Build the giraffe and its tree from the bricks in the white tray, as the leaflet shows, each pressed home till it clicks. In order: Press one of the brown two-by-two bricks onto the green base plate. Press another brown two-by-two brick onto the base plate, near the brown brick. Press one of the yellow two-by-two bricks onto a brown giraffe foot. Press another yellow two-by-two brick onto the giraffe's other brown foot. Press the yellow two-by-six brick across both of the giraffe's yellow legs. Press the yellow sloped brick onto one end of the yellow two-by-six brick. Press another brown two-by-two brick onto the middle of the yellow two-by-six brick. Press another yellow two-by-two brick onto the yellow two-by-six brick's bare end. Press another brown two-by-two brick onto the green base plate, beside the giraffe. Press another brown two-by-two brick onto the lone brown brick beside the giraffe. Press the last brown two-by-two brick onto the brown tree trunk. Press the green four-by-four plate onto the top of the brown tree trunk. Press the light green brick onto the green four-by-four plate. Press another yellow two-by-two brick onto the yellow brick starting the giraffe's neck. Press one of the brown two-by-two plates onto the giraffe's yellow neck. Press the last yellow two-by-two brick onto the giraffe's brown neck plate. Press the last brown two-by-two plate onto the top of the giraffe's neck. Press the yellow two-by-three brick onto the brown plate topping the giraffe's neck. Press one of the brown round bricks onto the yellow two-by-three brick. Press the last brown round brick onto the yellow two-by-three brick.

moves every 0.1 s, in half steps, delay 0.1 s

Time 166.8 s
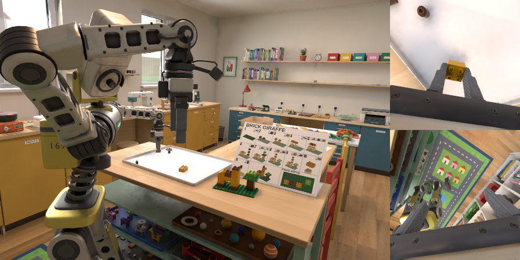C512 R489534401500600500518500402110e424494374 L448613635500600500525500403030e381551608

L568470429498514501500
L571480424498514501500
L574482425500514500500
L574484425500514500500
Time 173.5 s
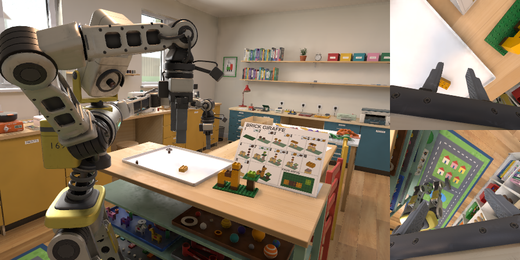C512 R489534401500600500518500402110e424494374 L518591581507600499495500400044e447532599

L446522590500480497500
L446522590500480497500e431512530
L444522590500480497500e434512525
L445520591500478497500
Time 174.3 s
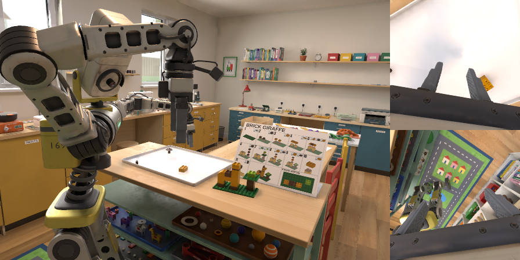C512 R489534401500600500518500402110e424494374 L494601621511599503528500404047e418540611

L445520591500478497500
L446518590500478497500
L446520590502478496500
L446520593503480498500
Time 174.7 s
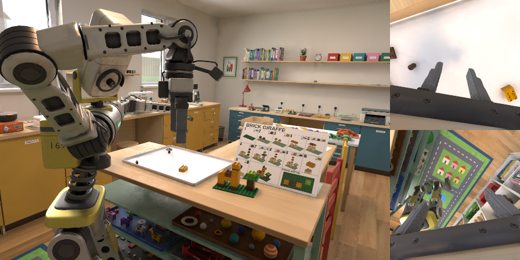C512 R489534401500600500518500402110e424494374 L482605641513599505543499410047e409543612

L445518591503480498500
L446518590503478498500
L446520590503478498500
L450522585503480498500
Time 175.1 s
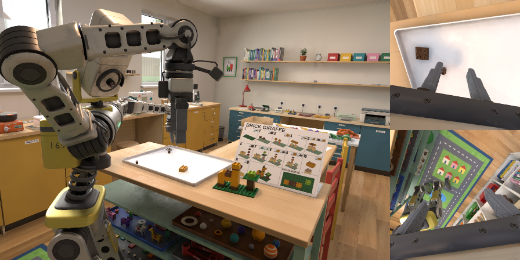C512 R489534401500600500518500402110e424494374 L470609662514599509557500418047e406545612

L456524576503482498500
L468526555503488498500
L480524534502494499500e527504500
L490514517
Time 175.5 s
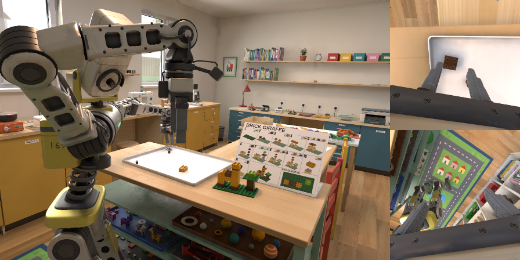C512 R489534401500600500518500402110e424494374 L461615676514598512566500425047e411546612

hold
hold
hold
L500514500500498500500
L500528500
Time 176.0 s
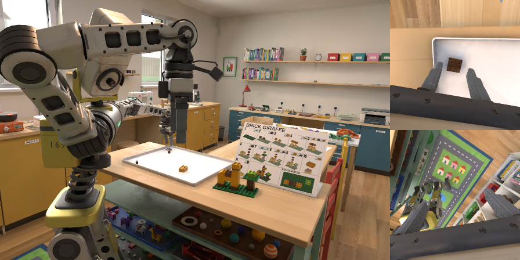C512 R489534401500600500518500402110e424494374 L460616677514598512566500425047e413546612

L500530500
L500524500
L500520500
L500518500
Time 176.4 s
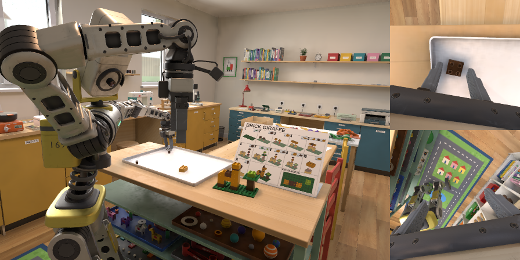C512 R489534401500600500518500402110e424494374 L460622678514598512567500425047e415549612

L503514500
L502508499
L500504500
hold
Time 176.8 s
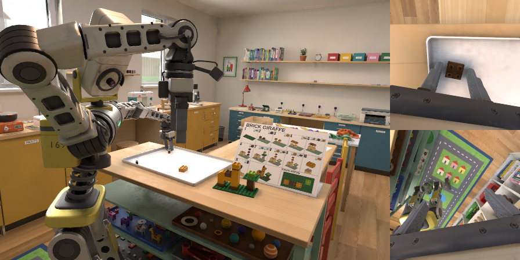C512 R489534401500600500518500402110e424494374 L461625677514598512567500425047e417550611

hold
L500500500500500500460
L500500500500500500460
L500500500500500500460
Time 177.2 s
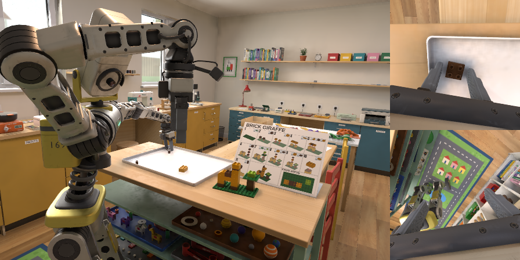C512 R489534401500600500518500402110e424494374 L460625678514598513567500426046e417550611

L500500500500500500490
L500500500500500500490
L500500500500500500490
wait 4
L499474498
L503446493
L519434469500506500500
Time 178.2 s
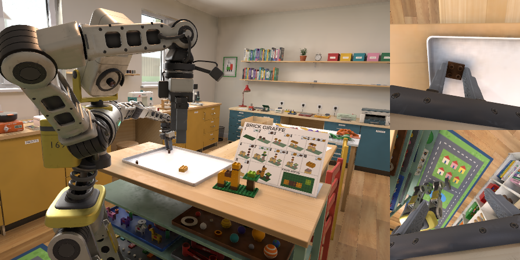C512 R489534401500600500518500402110e424494374 L460623677514598513567500426031e416549612

L537436439500512500500
L549452421500518500500
L554468410500520500500
L557478405498522501500
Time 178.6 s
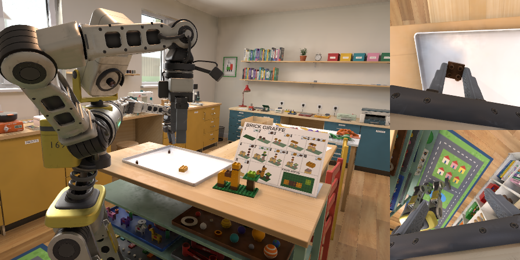C512 R489534401500600500518500402110e424494374 L467610666515598512560500420031e406544612

L559482404498524501500
L559484404497524500500
L557484405499522498500
L557484405500522500500
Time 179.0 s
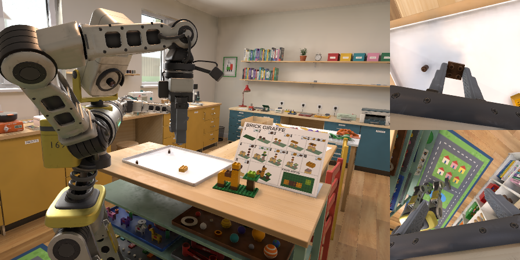C512 R489534401500600500518500402110e424494374 L480605645517598509546500411031e405544612

Re500502500 L557482405498522501500e536484499
L557482405498522501500e542480497
L558482406499522498500e544482496
L557484405499524498500
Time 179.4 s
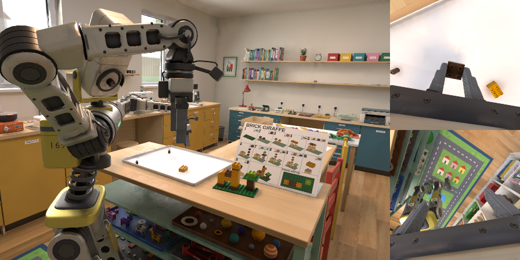C512 R489534401500600500518500402110e424494374 L493601624518598506530500405031e412541612

L557484405500524500500
L557484405498522501500
L557482405498522501500
L557482405500522500500
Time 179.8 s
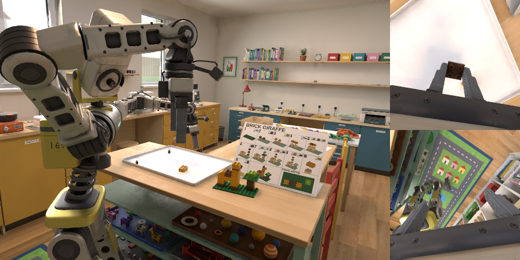C512 R489534401500600500518500402110e424494374 L506598603519598503513500401031e424538610

L557482405499522498500e566476472
L557482405499522498500
L557482405500522500500
L556482406500522500500
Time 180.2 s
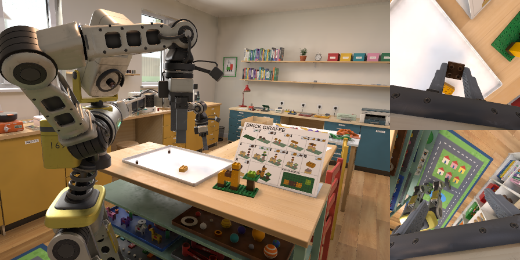C512 R489534401500600500518500402110e424494374 L518594582519598499496500400031e439533604

L556482406499522498500
L557482405499524498500
L557484405500524500500
L557484405500522500500
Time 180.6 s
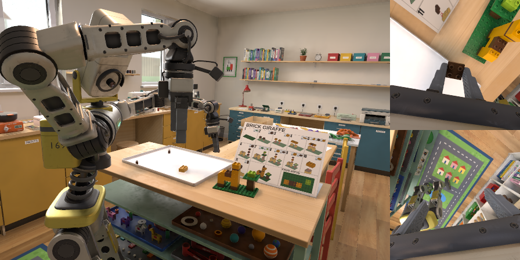C512 R489534401500600500518500402110e424494374 L531590561518598496479500402031e455531593

L556484406499522498500
L552486411499520498500
L547492422500518500500
L537504442502514499500
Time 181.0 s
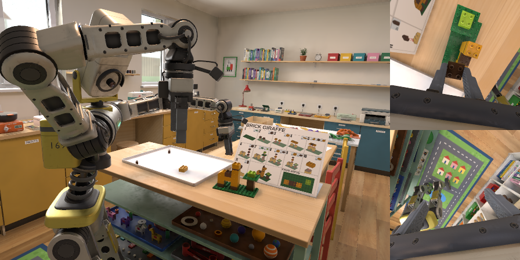C512 R489534401500600500518500402110e424494374 L543586540517598492463499407031e469531576

L524512461500508497500
L512510482
L504502495
hold
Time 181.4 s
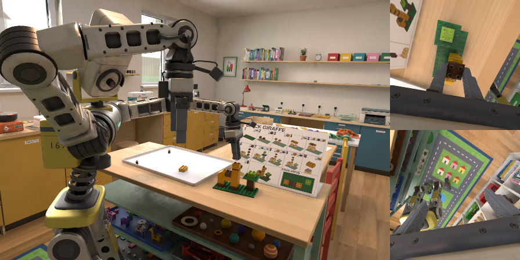C512 R489534401500600500518500402110e424494374 L549588531517598492456500410031e474533566

hold
L500512500
L500522500
L500522500
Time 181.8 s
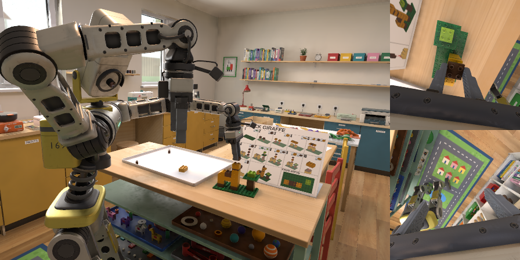C512 R489534401500600500518500402110e424494374 L549589530517598492456500410031e474533566

L500516500
L500512500
L500510500e500496497
L500512500
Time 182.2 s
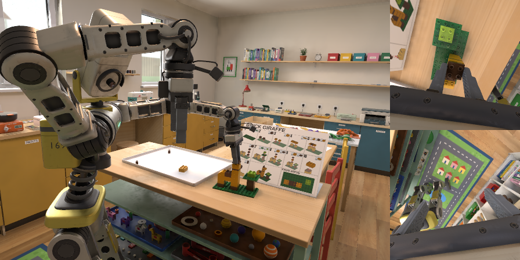C512 R489534401500600500518500402110e424494374 L549593531517598492456500410031e474535567

L500514500
L500518500
L502522499
L502520499
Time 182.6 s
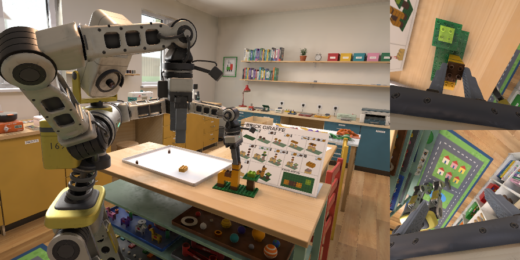C512 R489534401500600500518500402110e424494374 L549594531518598491456500410031e474535566

L500516500
L500510500
L500504500
L500502500
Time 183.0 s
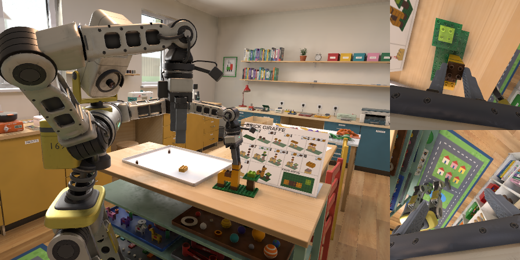C512 R489534401500600500518500402110e424494374 L549594531518598492456500410031e474535566

hold
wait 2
L500502500500500500514
hold
hold
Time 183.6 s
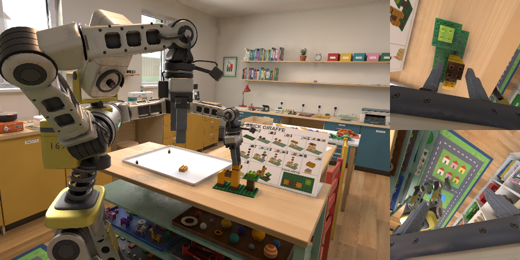C512 R489534401500600500518500402110e424494374 L549594530517598492456500410045e474535566

hold
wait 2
L500476500
L495454503500502503500
L476448522501512502500
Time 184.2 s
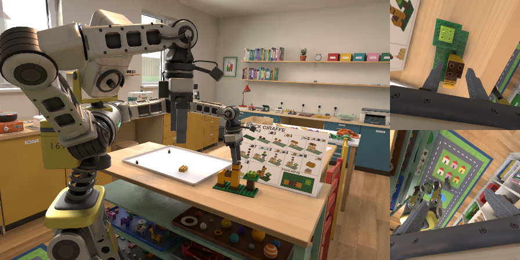C512 R489534401500600500518500402110e424494374 L549591531517598491456500410045e474534566

L454458543501524502500
L439484559502538503500
L431512565503548505500
L428528564505552507500
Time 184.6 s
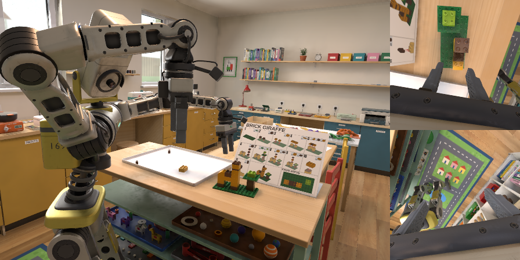C512 R489534401500600500518500402110e424494374 L538585541513599490437500422045e468530577

L428534564505552507500
L429538566506550505500
L430540567506550505500
L429540566506552505500
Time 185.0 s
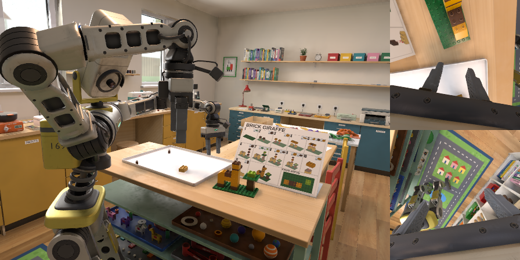C512 R489534401500600500518500402110e424494374 L522592555506599490412501452045e456533592

L431540565505552504503
L432540563507552503500
L433542565507550503500e438514537
L435542564506550501500e437512533
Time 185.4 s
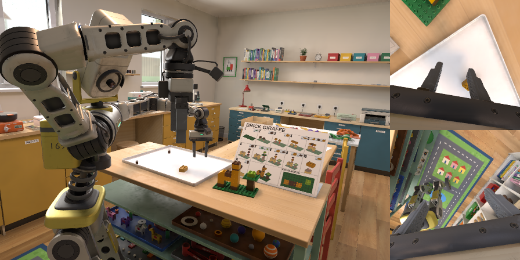C512 R489534401500600500518500402110e424494374 L507601569501600494401500490048e443538602

L435544564507552500500e435514529
L439546559507548500500
L447544550504542499500
L462538537504530499500
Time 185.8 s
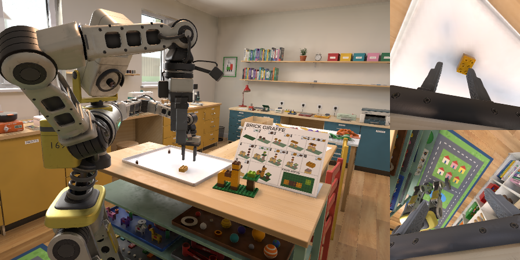C512 R489534401500600500518500402110e424494374 L493611583500600499404500526048e429541609

L479530522503518500500
L490518510
hold
hold
